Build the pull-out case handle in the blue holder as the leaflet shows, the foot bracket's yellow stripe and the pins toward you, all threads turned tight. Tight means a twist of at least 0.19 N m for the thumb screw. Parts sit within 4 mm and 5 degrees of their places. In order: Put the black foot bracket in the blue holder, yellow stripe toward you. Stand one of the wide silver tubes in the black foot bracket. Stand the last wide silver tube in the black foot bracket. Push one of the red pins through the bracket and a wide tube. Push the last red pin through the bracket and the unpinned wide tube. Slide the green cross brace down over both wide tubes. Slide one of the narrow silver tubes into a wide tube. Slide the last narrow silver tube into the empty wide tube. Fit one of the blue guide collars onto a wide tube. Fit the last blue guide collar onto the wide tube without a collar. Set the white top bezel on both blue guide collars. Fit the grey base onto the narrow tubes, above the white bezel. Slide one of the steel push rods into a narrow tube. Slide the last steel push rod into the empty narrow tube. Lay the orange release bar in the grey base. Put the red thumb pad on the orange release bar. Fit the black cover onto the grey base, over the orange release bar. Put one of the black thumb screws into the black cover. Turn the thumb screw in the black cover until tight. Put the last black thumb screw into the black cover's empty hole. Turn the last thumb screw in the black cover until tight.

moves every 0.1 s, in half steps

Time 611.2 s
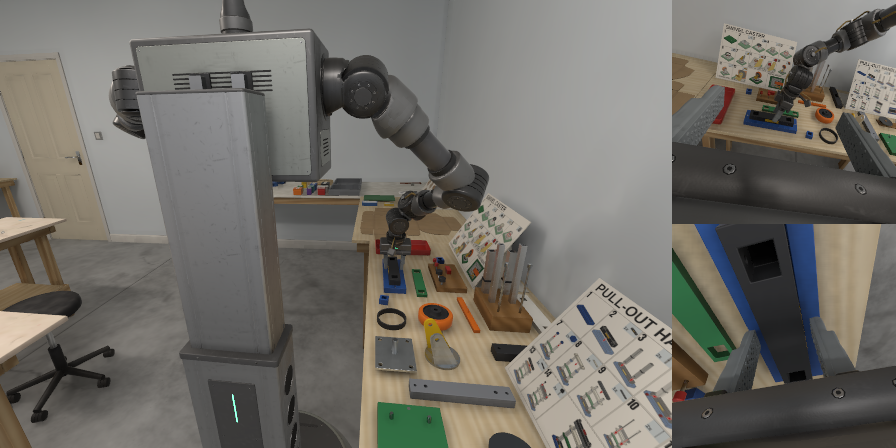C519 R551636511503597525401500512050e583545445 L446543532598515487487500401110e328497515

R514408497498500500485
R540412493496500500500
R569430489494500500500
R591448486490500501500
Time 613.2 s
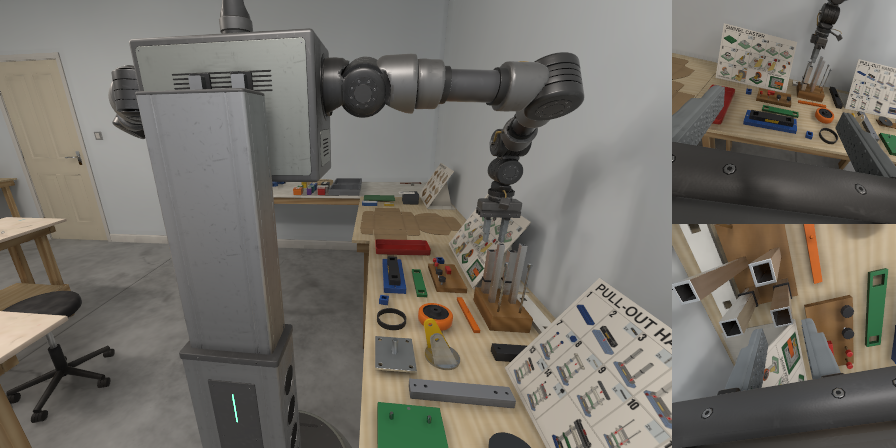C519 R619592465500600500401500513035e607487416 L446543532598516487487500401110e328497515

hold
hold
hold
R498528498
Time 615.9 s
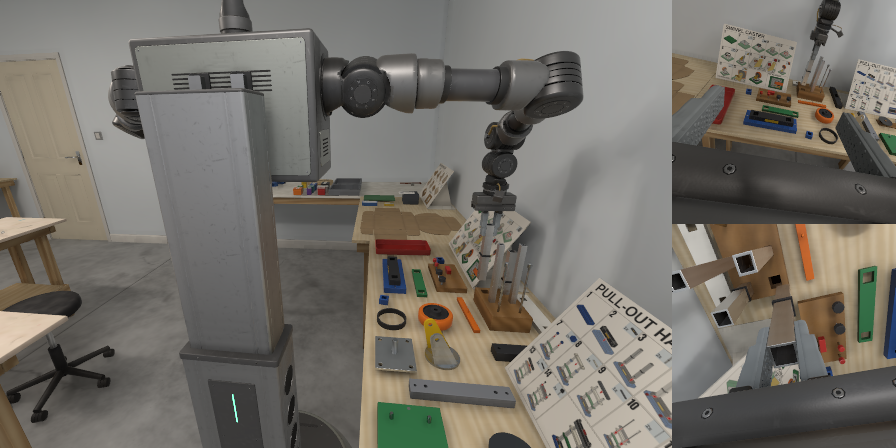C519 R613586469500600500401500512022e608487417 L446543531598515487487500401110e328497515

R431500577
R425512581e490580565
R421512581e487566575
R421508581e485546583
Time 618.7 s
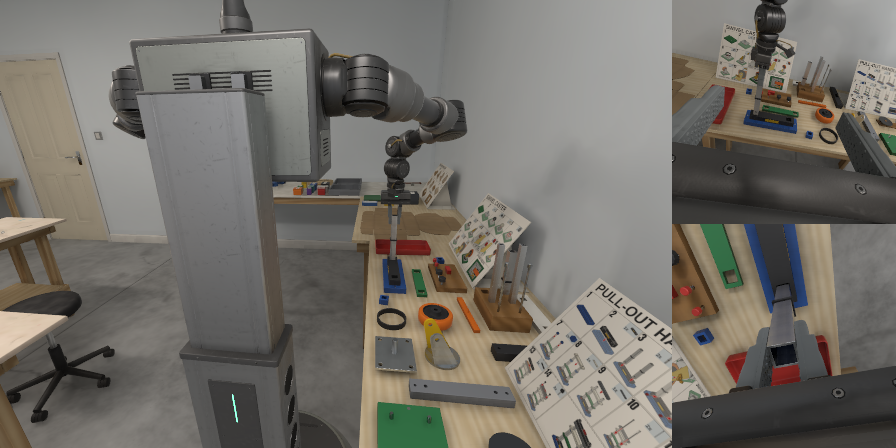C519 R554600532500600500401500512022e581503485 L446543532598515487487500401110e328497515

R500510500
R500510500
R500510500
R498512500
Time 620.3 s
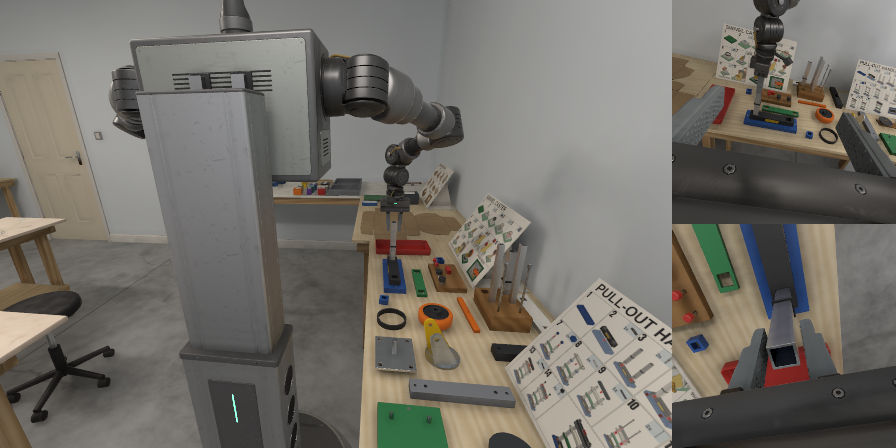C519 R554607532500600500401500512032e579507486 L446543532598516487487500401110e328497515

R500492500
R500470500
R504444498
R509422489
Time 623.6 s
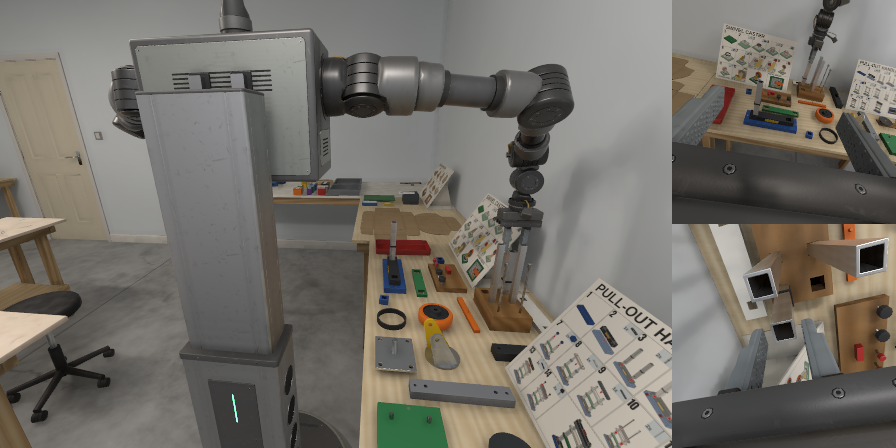C519 R634601463500600500401500513035e607491422 L446543532598516487487500401110e328497515

R500554500
R500538498
R498524498e499506514
Re501500510
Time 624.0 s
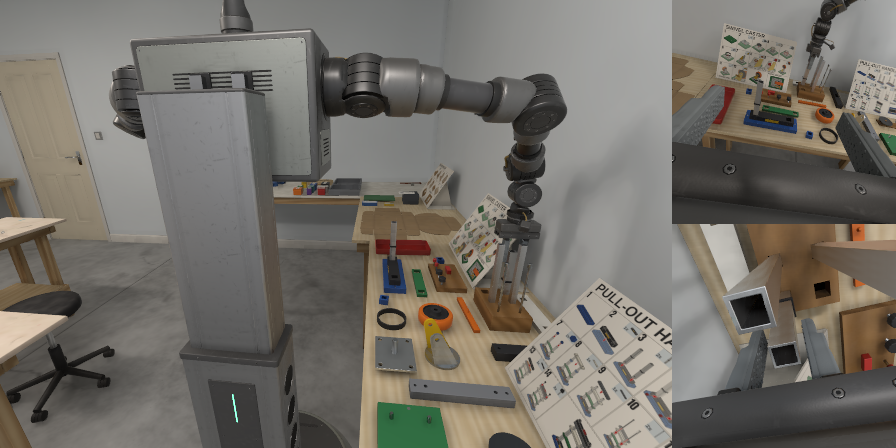C519 R634608462500600500401500513035e607495426 L447543532598516487487500401110e328497515

hold
R500500500
R500500500500498500465
R500500500
hold
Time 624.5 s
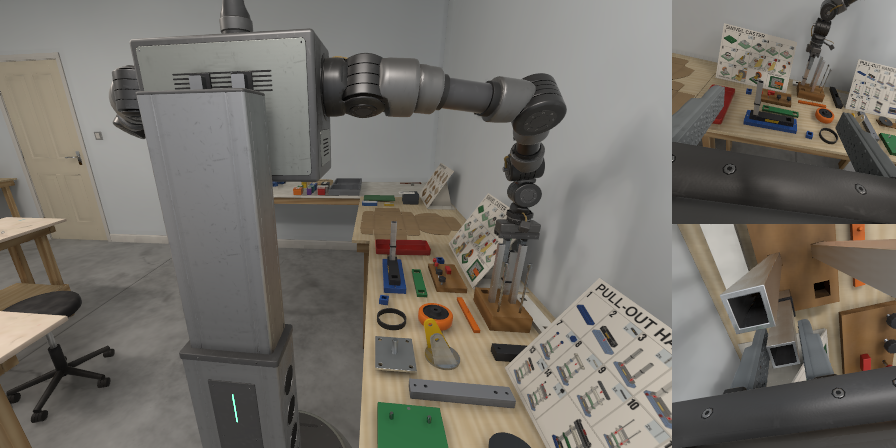C519 R634608462500600500401500512022e607495427 L446543532598516487487500401110e328497515

hold
hold
hold
R500476500
R500450500
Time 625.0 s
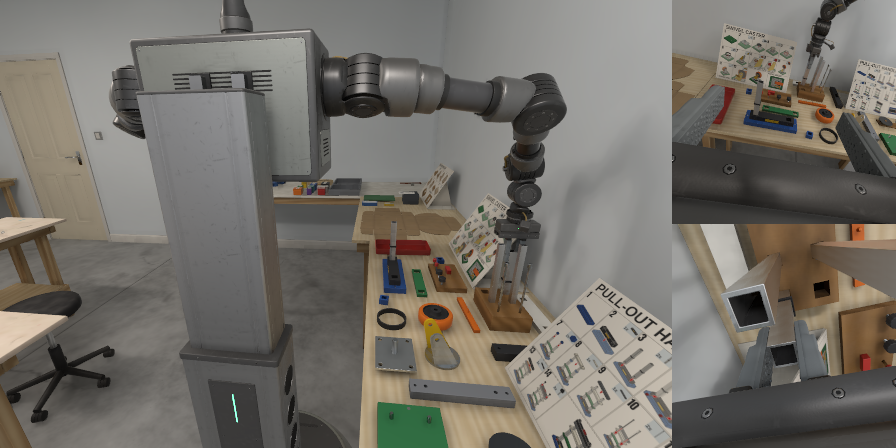C519 R634607463500600500401500512022e607494426 L447543532598516487487500401110e328497515

R500420500
R494406502
R471416510
R443440520
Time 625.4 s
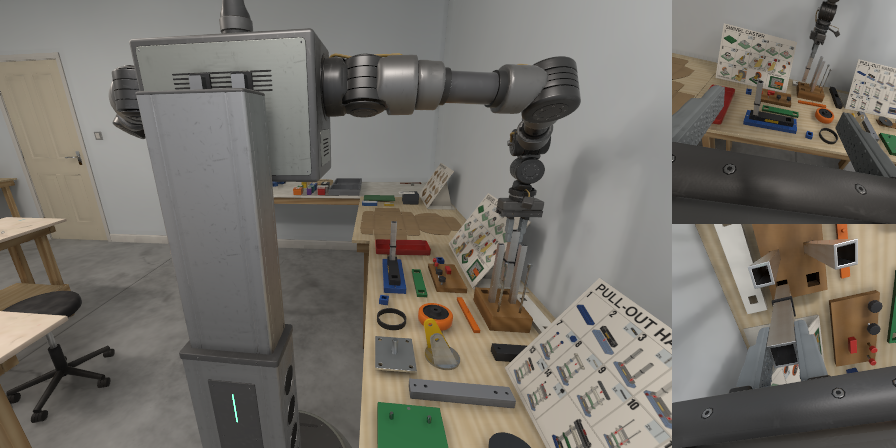C519 R631589463500600500401500512022e607488417 L446543531598515487487500401110e328497515

R420470531
R406498536
R400510539
R400510539
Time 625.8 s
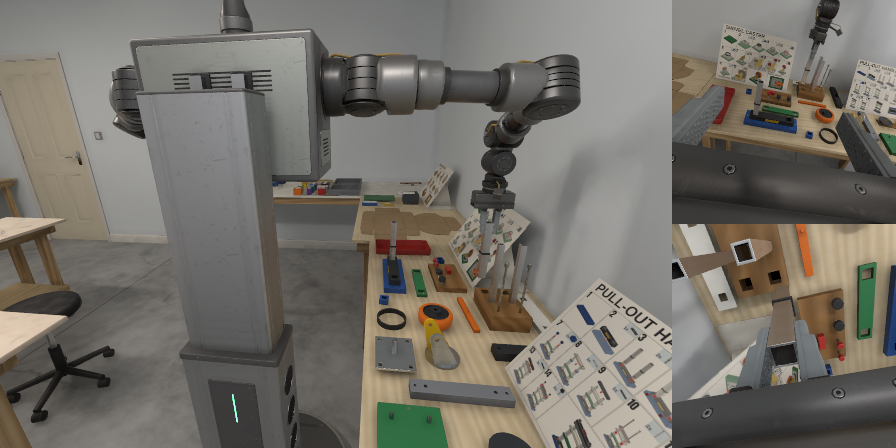C519 R613587471501600500401501512022e608488418 L446543532598516487487500401110e328497515

R398508539
R398506537
R398504539
R398502539e496510564
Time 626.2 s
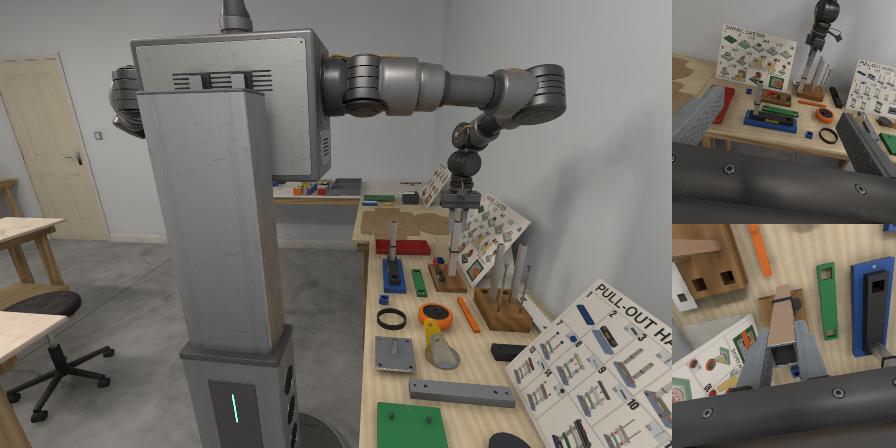C519 R591588478500600500401500512022e607491428 L446543532598516487487500401110e328497515

R398502539e491510577
R400500539e487512581
R398500539e482516587
R400500539e474514594
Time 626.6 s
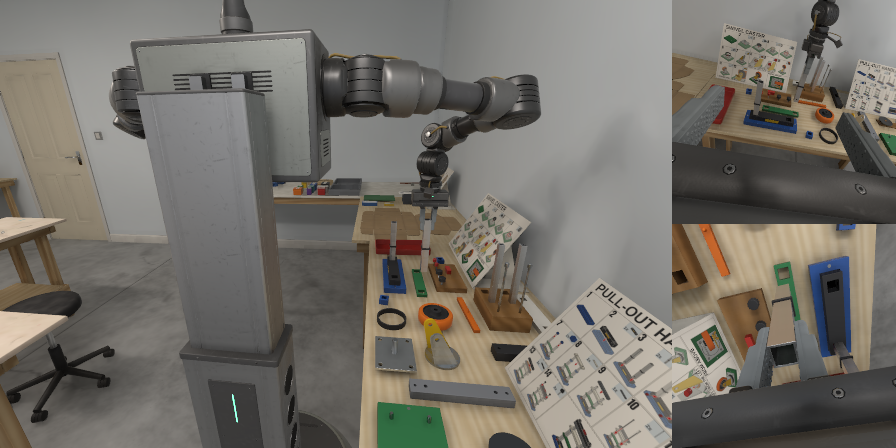C519 R570589487500600500401500512022e605493445 L446543532598516487487500401110e328497515

R398502539e466518598
R406506536
R431524525
R461540515
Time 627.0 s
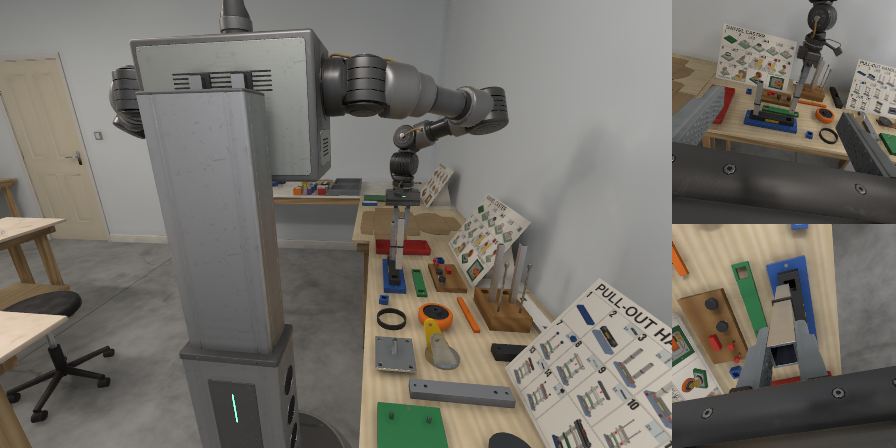C519 R551591494500600500401500512022e597498464 L446543532598515487487500401110e328497515

R486542503
R500532498
R504516498
hold
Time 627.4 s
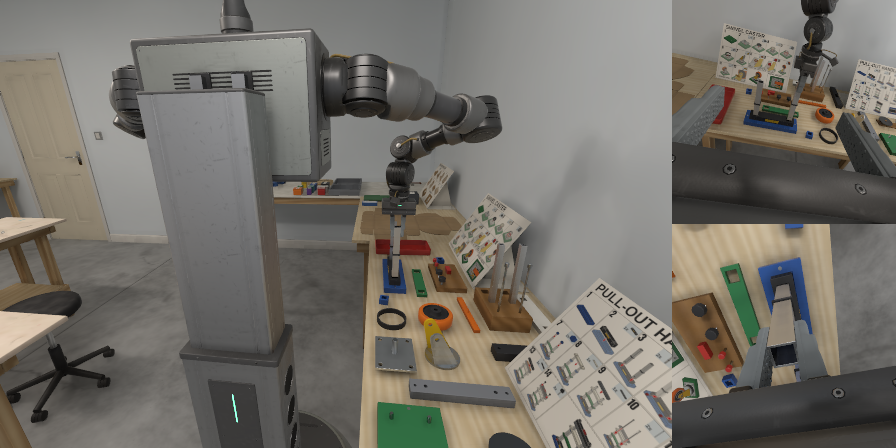C519 R550598494500600500401500512022e595502465 L447543532598516487487500401110e328497515

hold
hold
hold
R500500500
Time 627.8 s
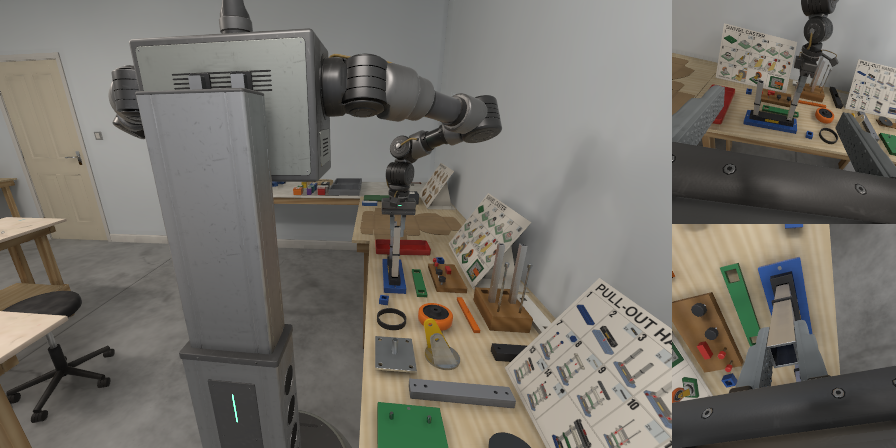C519 R549598494500600500401500512022e596502465 L446543532598515487487500401110e328497515

R500502500
R500504500
R500506502
R500508502
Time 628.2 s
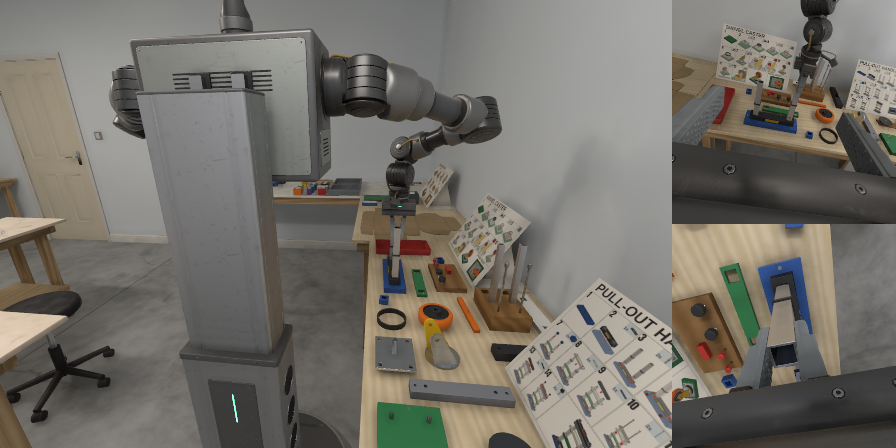C519 R549599495500600500401500512022e595503465 L446543532598516487487500401110e328497515

R500510500
R500512498
R500512498
R500510500
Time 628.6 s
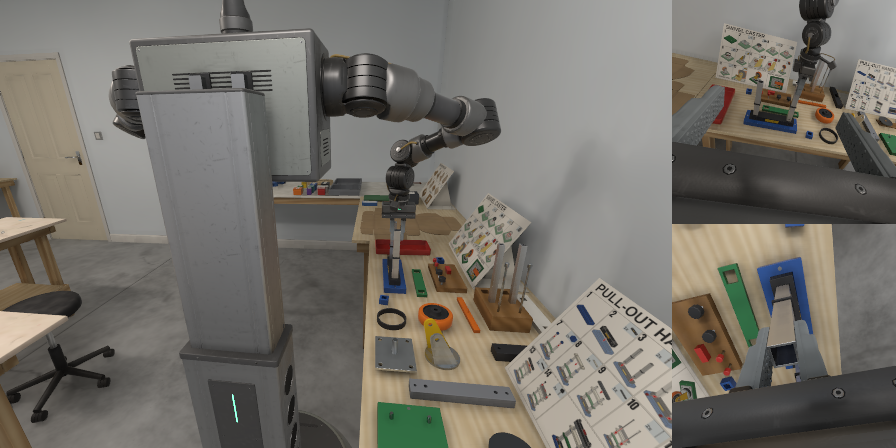C519 R550601494500600500401500512022e595504465 L446543532598516487487500401110e328497515

R498510500
R498510500
R500512500
R500512500
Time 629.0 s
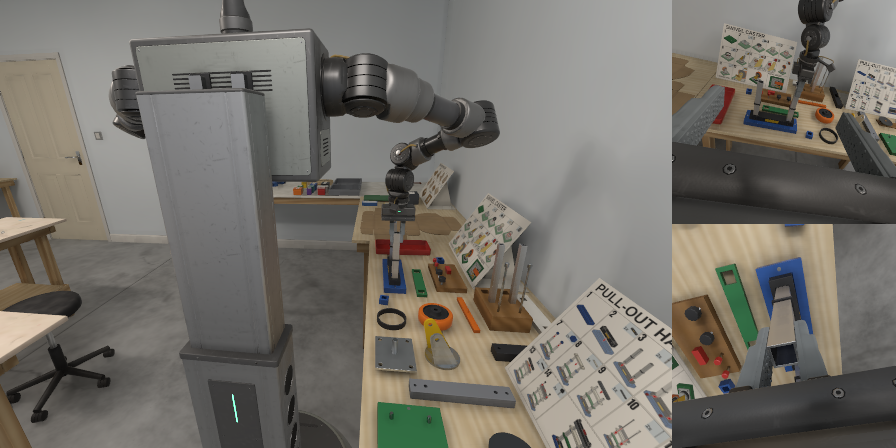C519 R549604495500600500401500512022e595506466 L446543532598516487487500401110e328497515

R500510498
R500510498
R500510500
R500508500
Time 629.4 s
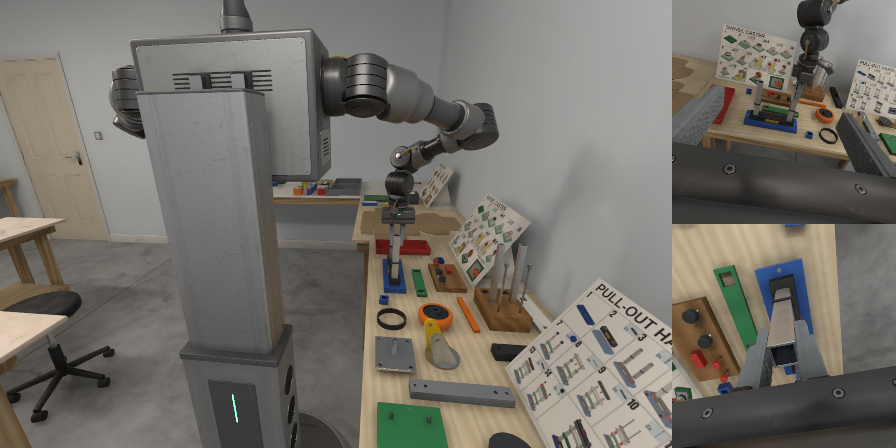C519 R549606495500600500401500512022e594507466 L446543532598516487487500401110e328497515

hold
R500500500
hold
hold
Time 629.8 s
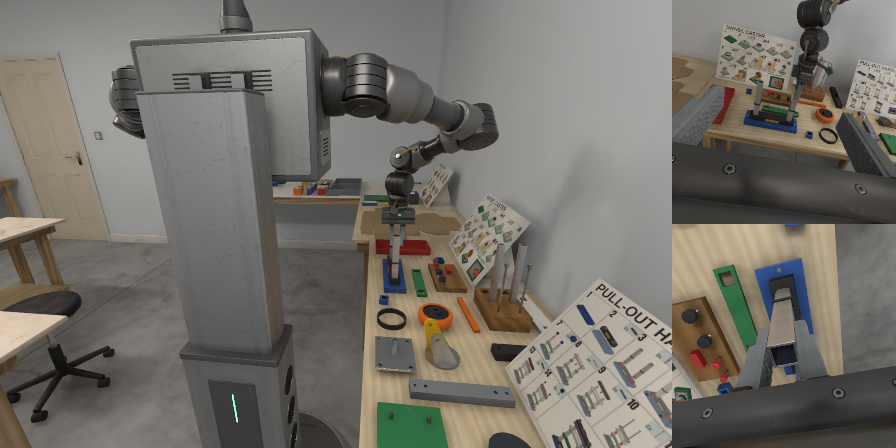C519 R549606495500600500401500512022e594507466 L446543532598516487487500401110e328497515

hold
hold
hold
R500500500500500500510
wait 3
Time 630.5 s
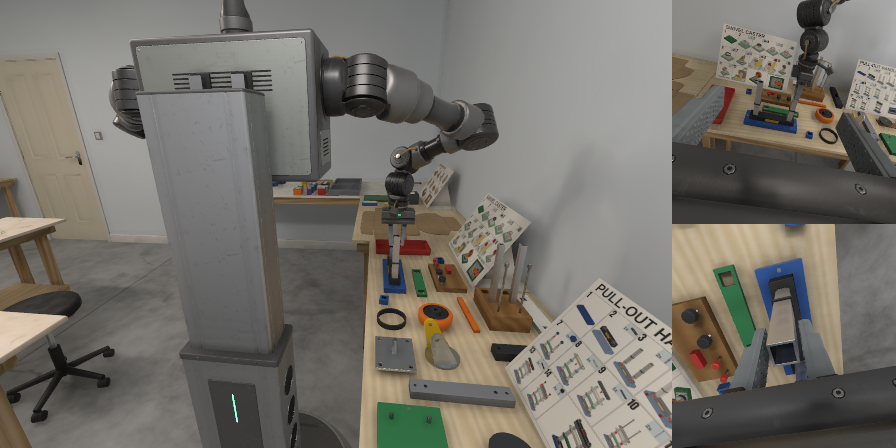C519 R549606495500600500401500512032e594507466 L446543532598516487487500401110e328497515

hold
hold
R500488498
R500466498
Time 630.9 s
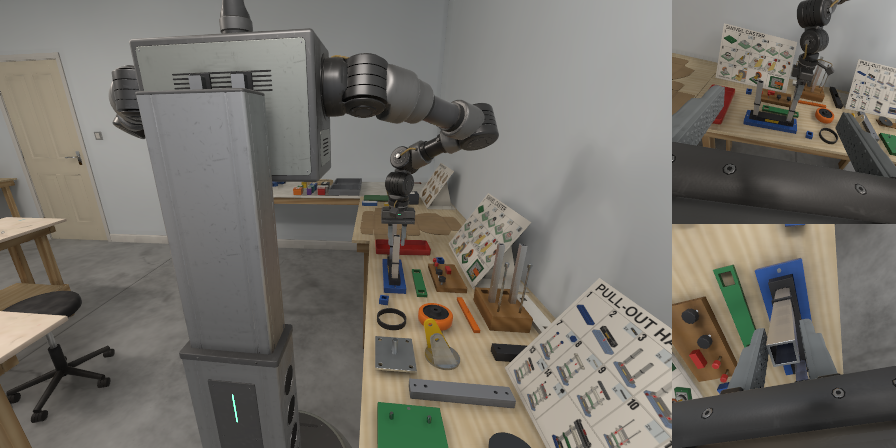C519 R549605494500600500401500512032e594507466 L446543532598516487487500401110e328497515

R500446500
R500436500
R500442500500500500496
R500456500
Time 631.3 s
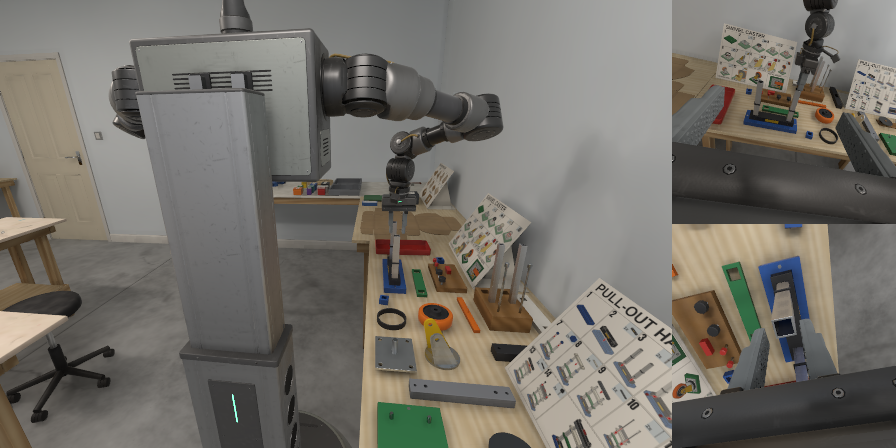C519 R549593494500600500401500512032e596501464 L446543532598515487487500401110e328497515

R500474500
hold
R500498500
hold
hold
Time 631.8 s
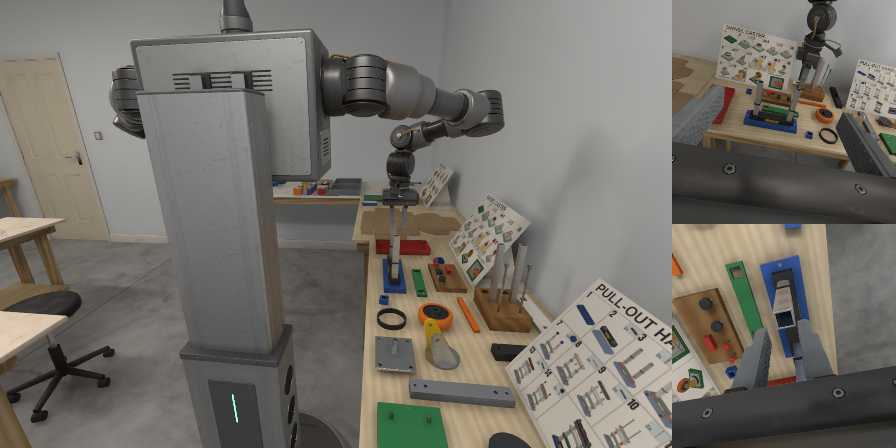C519 R549590495500600500401500512028e597499464 L446543532598516487487500401110e328497515

hold
hold
B504500500
B515500500
B526500500
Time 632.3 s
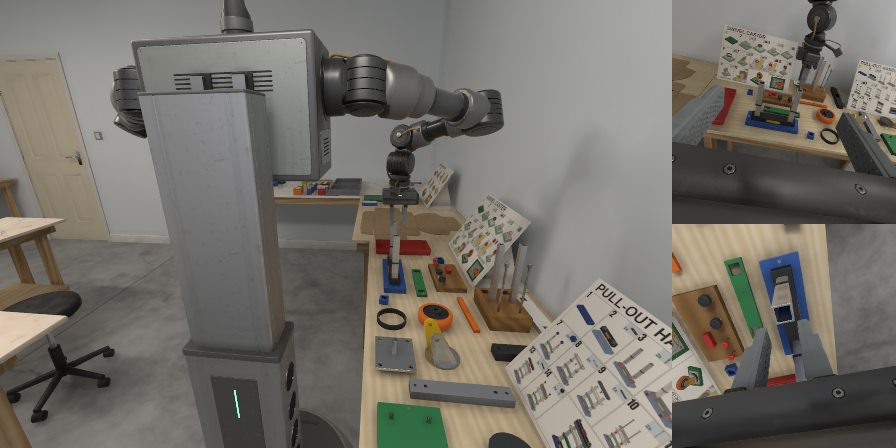C519 R550589497500600501401500512028e597499467 L447542534598515487487501401110e329497518

B528500500
B517500500
hold
hold
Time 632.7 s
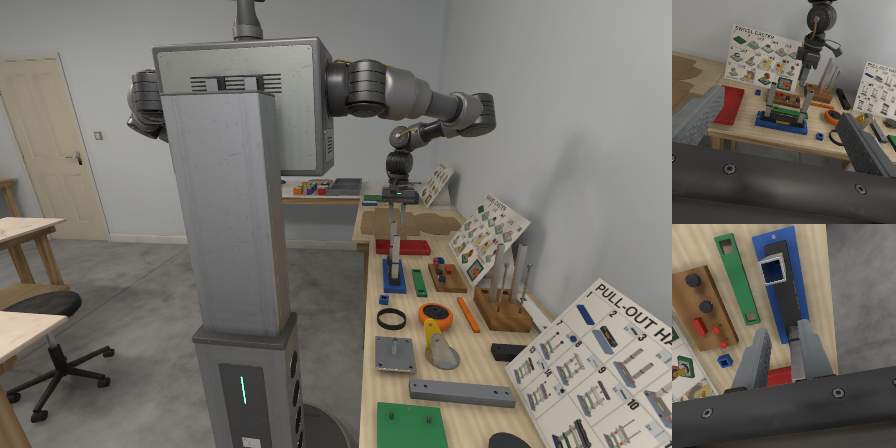C519 R551591507500600499401500512028e598499475 L448544545598515487487499401110e330497526

hold
hold
hold
hold
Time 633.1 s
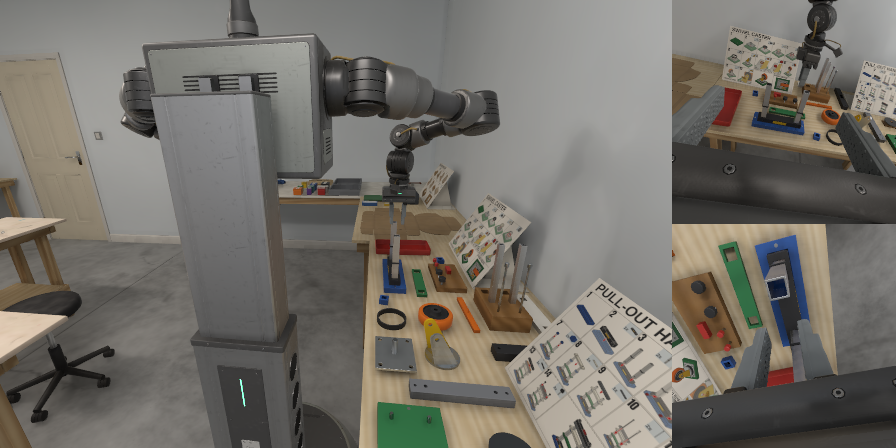C519 R551590504500600500401500512028e598499474 L448542541598516487487501401110e330497525

hold
hold
hold
hold
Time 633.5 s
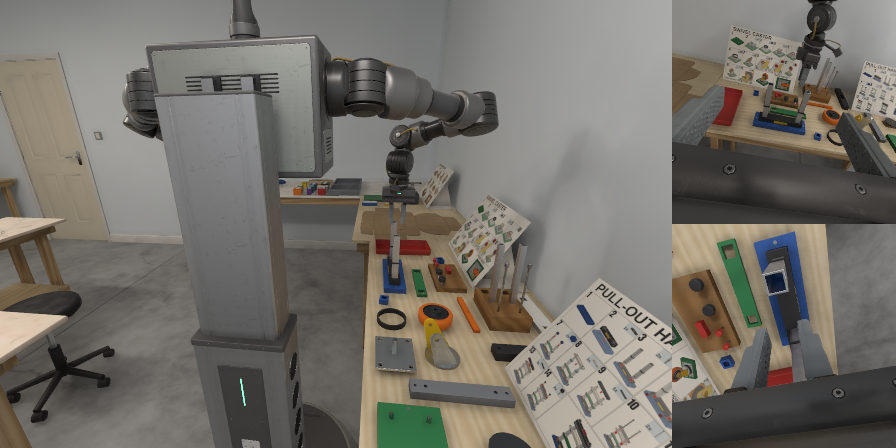C519 R551590504500600500401500512028e598499474 L448542541598515487487500401110e330497525

R517508511499478488500e488484529
R536518528496456476500e474474556
R547522539496440468500e464470569
R553522537496432464500e464480563
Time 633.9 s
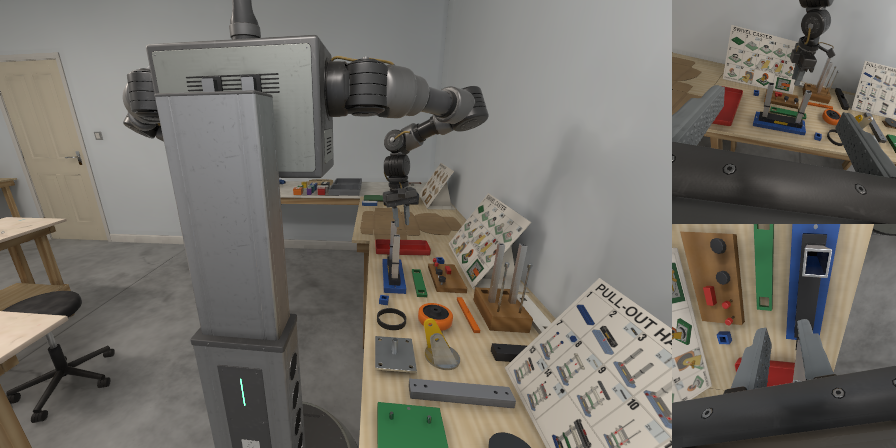C519 R558594510517599501404517479028e593495483 L448543542598516487487500401110e330497525

R555520536496430464500
R555520536495430462500
R555522536495430462500
R555522540495430462500
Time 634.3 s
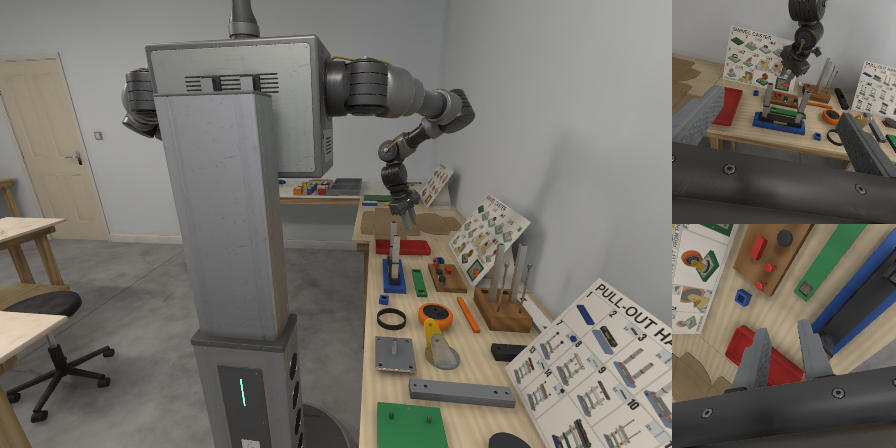C519 R570598518539591512434537435028e587496492 L448543541598516487487500401110e330497525

R555522542495428462500
R551522539496430464500
R546520535498434466500e520534465
R546520533498436468500e536536439
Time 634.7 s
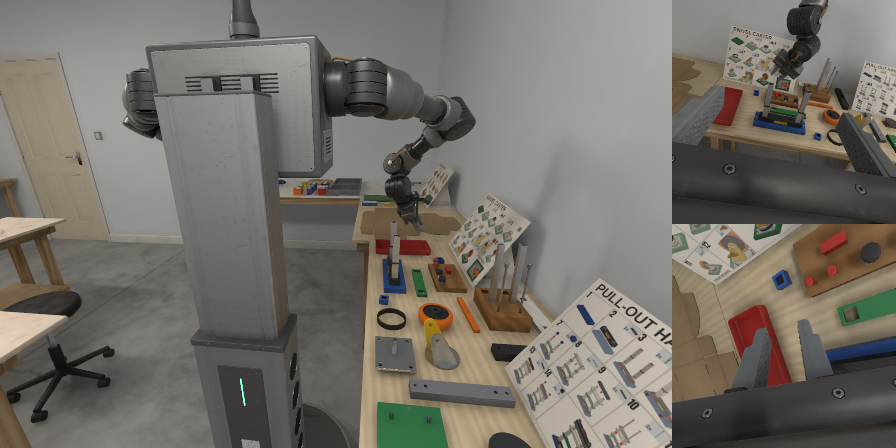C519 R580603527550580532484545412028e587501490 L448543542598515487487500401110e330497525

R544518529498440470500e534512446
R542516527498444470500e528492462
R536514526498446472500e522486470
R536516522498446474500e518494473
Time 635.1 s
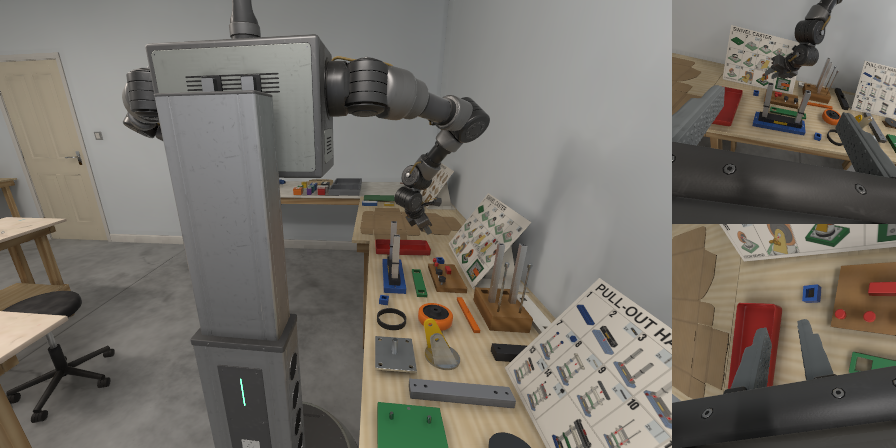C519 R589607532550570551530541414028e593502482 L448543542598516487487500401110e330497525

R537514520498446474500e518504469
R537512512498446474500e521524453
R532512492498444472500e524534436
R526510474498440472500e524536432
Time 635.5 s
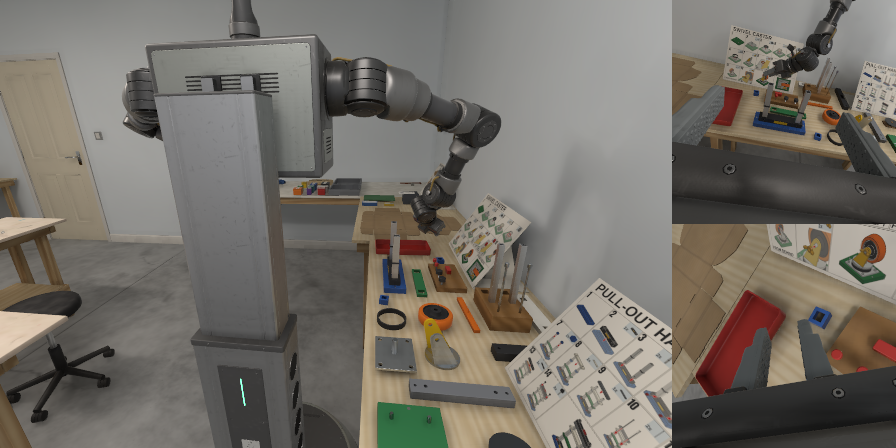C519 R595610533539563567568529432028e597506473 L448543542598516487487500401110e330497525

R518516465498434468500e519540431
R507526461500430466500e513546429
R500536470500432466500e502550444
R497544482498438468500e493550462
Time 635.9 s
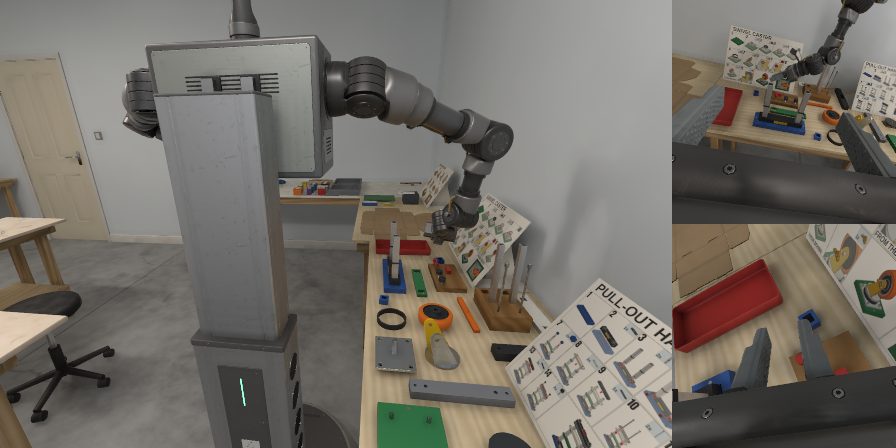C519 R597616527518558580596507473028e600515460 L448542542598516487487500401110e330497525

R495552492499456478500e486552477
R498554498499478490500e481554489
R498548498500492496500e480548493
R500534498e485536491
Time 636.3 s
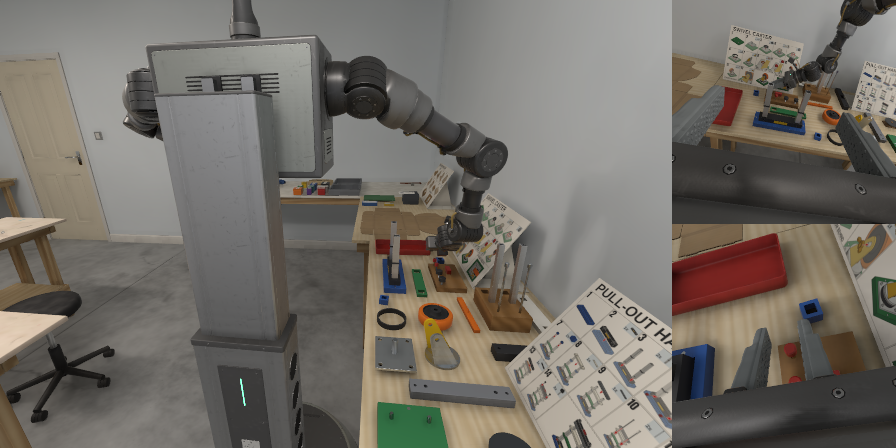C519 R596627526510557581599500488028e596525457 L448543542598516487487500401110e330497525

R500520498e491522493
hold
hold
hold
R498516502
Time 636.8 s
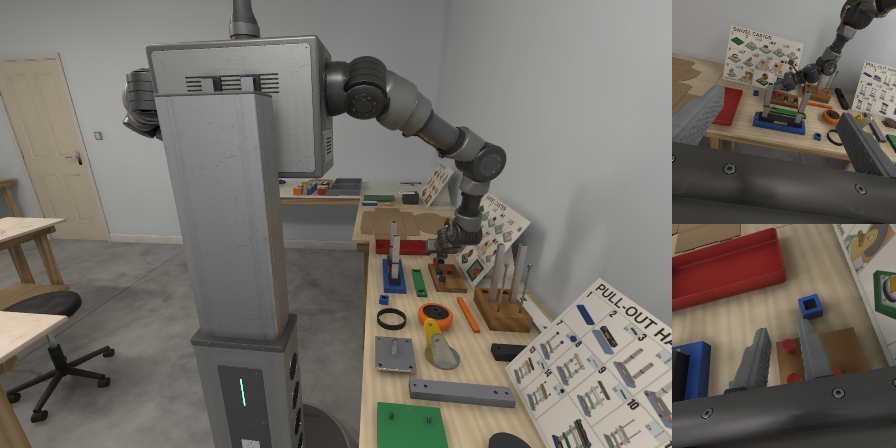C519 R596628526510557581599500488028e595528456 L448543542598516487487500401110e330497525

R498532504e482534495
R498536504
R500530500
R498522500
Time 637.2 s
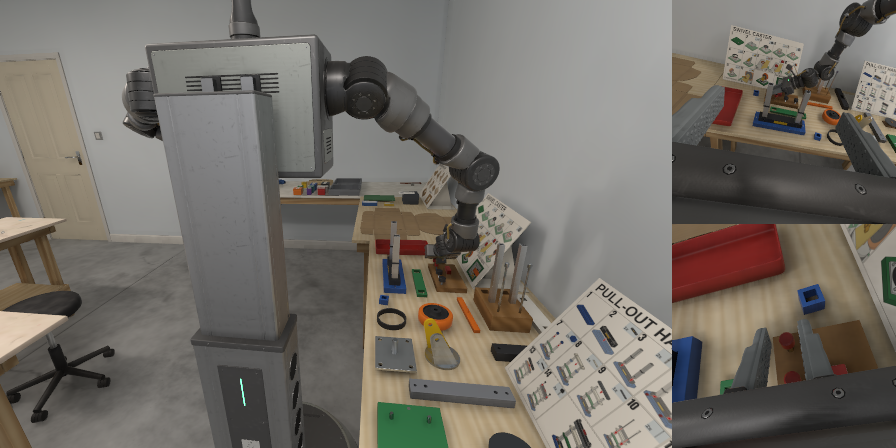C519 R596635527510557581599500488028e591535456 L448543542598516487487500401110e330497525

R500518498
R500510500
hold
hold
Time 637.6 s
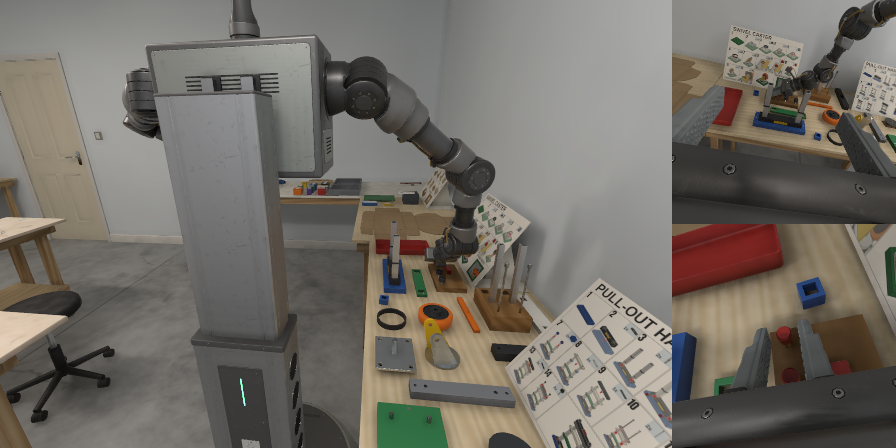C519 R596637527510557581599500488028e589537456 L448543542598516487487500401110e330497525

R500500500500500502472
hold
R500500500500500500500
hold
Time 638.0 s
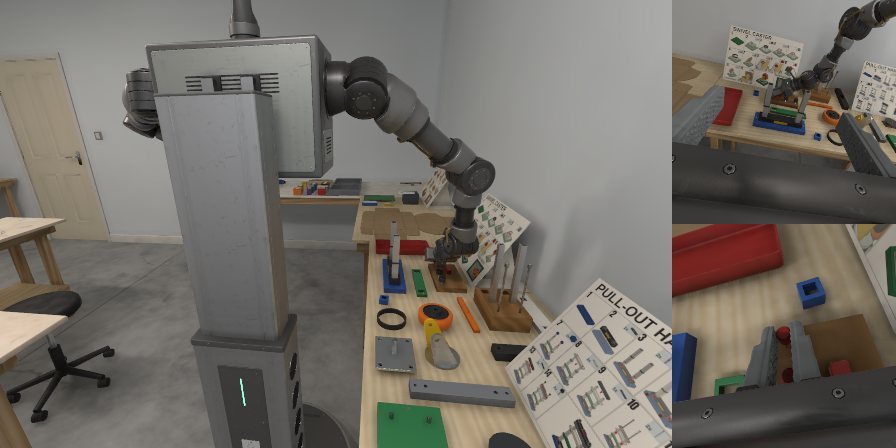C519 R596637527510557581599500488014e589537456 L448543542598516487487500401110e330497525

hold
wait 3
R500476500
R500448500
R502418500
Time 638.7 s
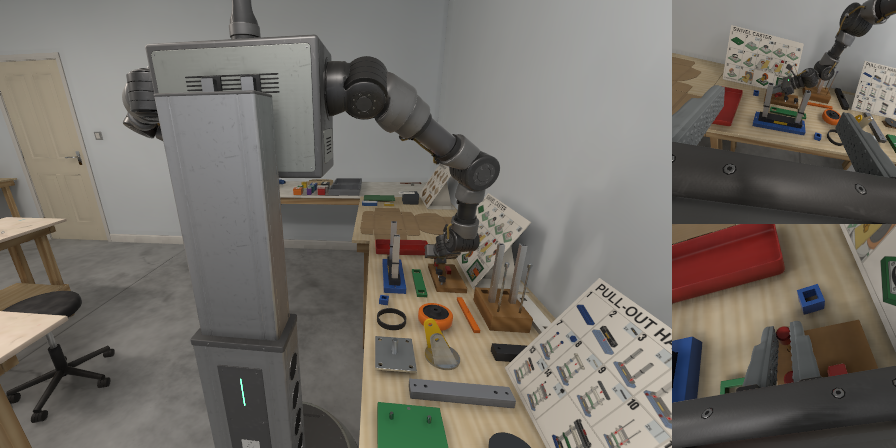C519 R596632527510557581599500487014e593532455 L448543542598515487487500401110e330497525

R500404498e552418466
R500404500e546422461
R498418502
R498442502
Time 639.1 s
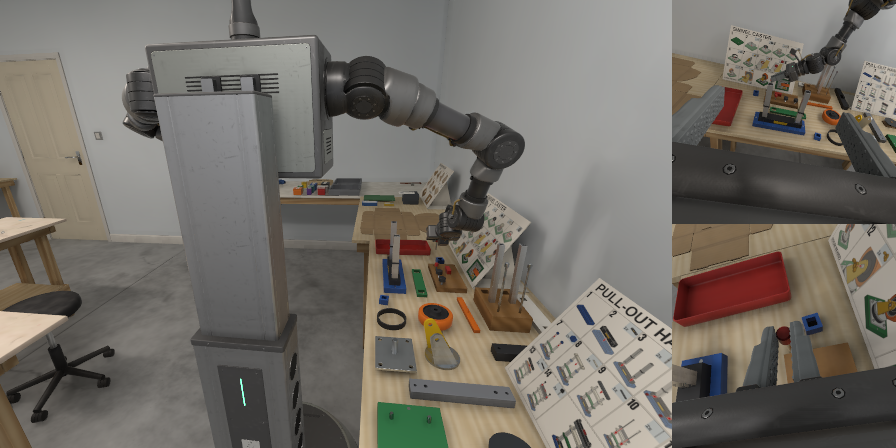C519 R596613527510557581599500487014e602516448 L448543541598515487487500401110e330497525

R500464500
R500482500
hold
hold
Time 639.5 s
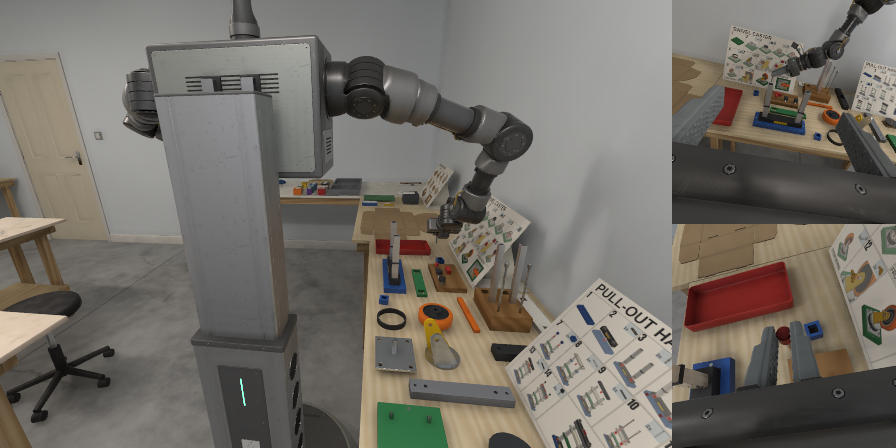C519 R596608527510557581599500488014e604512446 L448543542598515487487500401110e330497525

hold
R500500500 B497500500
B489500500
B482500500
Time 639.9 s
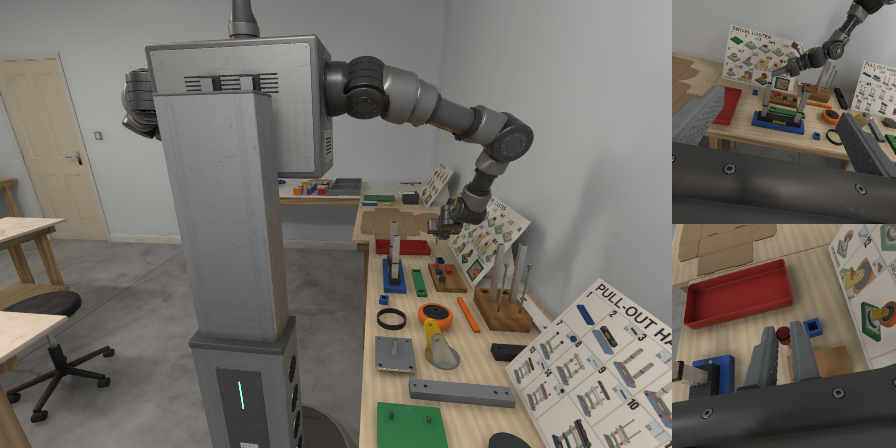C519 R596609525510558581599500488014e603512444 L448543540598516487487500401110e330497523

B484500500
hold
hold
hold
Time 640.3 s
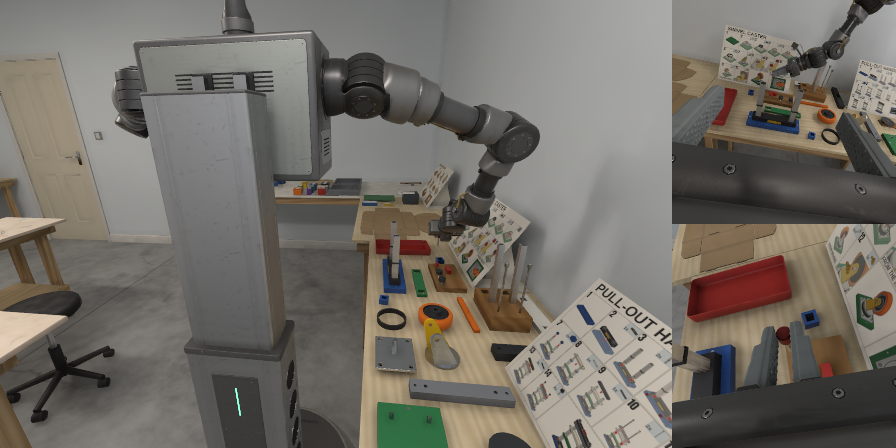C519 R595608520510557582599500488014e603512440 L447542535598516487487501401110e329497519

hold
hold
R499494492
hold
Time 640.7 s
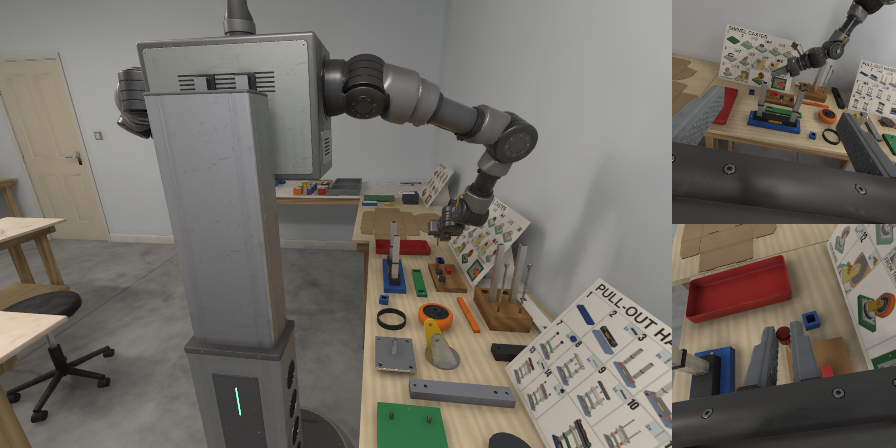C519 R595608521510557582599500488014e603512440 L447542535598515487487500401110e329497519

hold
hold
R500478504
R500448500
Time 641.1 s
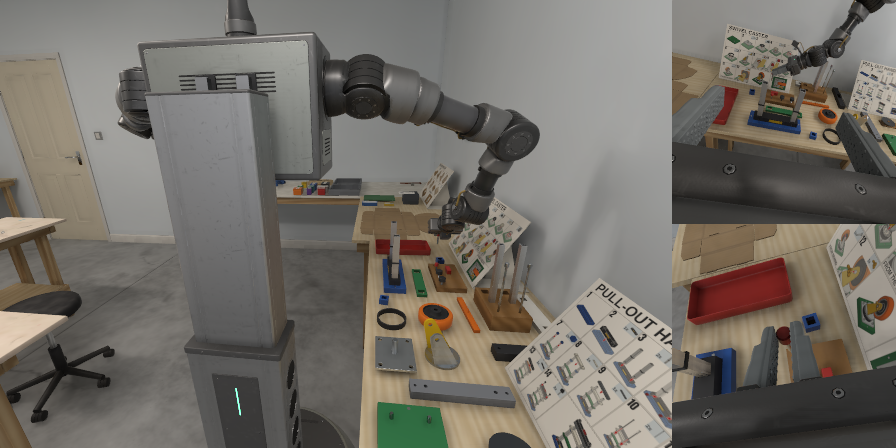C519 R596605522510557581599500488014e603511440 L447543536598516487487500401110e329497519

R498420496494494494500
R490408497485486489500
R468410504477478484500
R445422514470472478500
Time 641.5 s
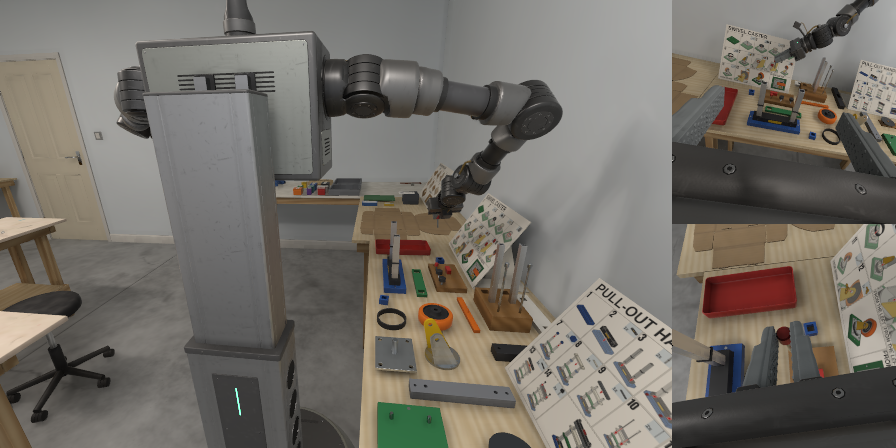C519 R591587521507565575599490499014e607497430 L447542535598515487487500401110e329497519

R421450521466470476500
R404476526464470474500
R398496527464470474500e485504607
R396502527466470474500e473500636
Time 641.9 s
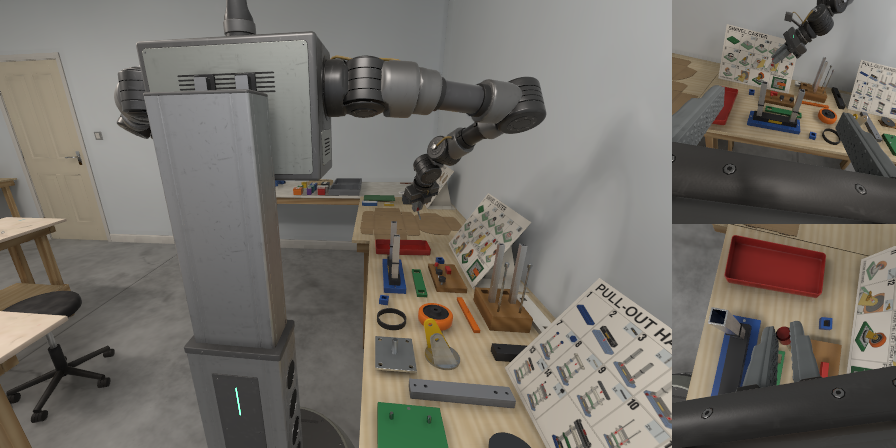C519 R571583526506581559593475525014e607495441 L447543536598516487487500401110e329497519

R396504527466470474500
R394504527466470472500
R396504527464470472500
R398504527466472472500
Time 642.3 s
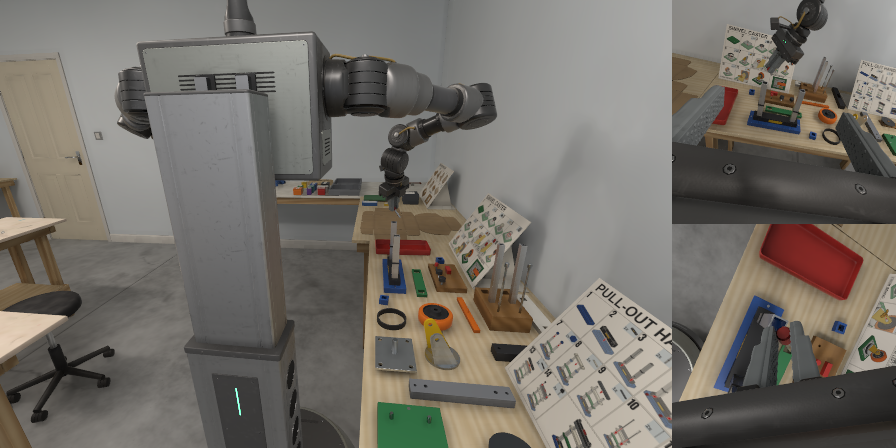C519 R552583531510590542581468548014e595494474 L447543536598516487487500401110e329497519

R396506527466472472500e369478669
R401516525466472472500e354470652
R415540522464470472500e352492624
R435568514466470472500e364532589
